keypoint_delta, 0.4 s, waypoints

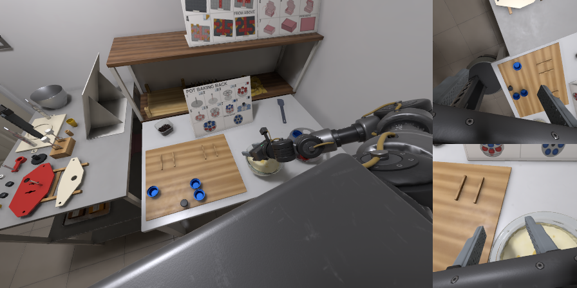R 165 615 407, -41 75 52, 78 -1 63, 63. L -449 269 166, 0 100 0, 31 0 95, 110. Base. Head -26 54. Camera 1511, 0 81 58, 100 0 0

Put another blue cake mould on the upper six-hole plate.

R359514455518528434483525467 L500500500 B500500500
